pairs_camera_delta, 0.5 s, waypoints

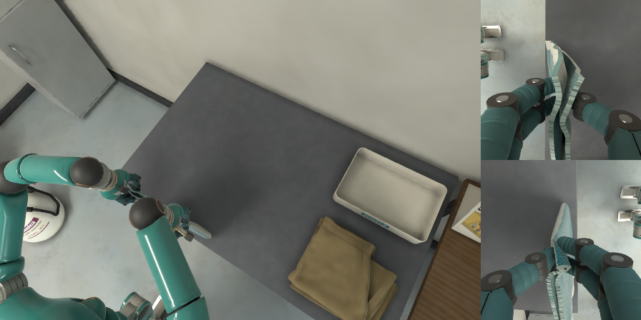R -164 185 881, 16 30 94, -53 83 -17, 0, tips 0 -10 146, 12 4 147, -12 5 148. L -328 100 951, 15 30 94, 52 -83 18, 0, tips 0 10 146, 12 -6 147, -12 -5 147. Base. Camera 1170, -10 -39 -92

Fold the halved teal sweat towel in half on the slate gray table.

R: position x=+0 y=+5 z=-4 rotation rx=-0.6 ry=+0.2 rz=+0.4 thumb thumb_x=+0 thumb_y=+32 thumb_z=-20 index index_x=+0 index_y=-24 index_z=-14 middle middle_x=+0 middle_y=-27 middle_z=-16 | L: position x=-4 y=+1 z=-2 rotation rx=-0.4 ry=-0.5 rz=+0.1 thumb thumb_x=+0 thumb_y=-32 thumb_z=-20 index index_x=+0 index_y=+25 index_z=-14 middle middle_x=+0 middle_y=+26 middle_z=-15 | base forward=+0 left=+0 turn_left=+0.0
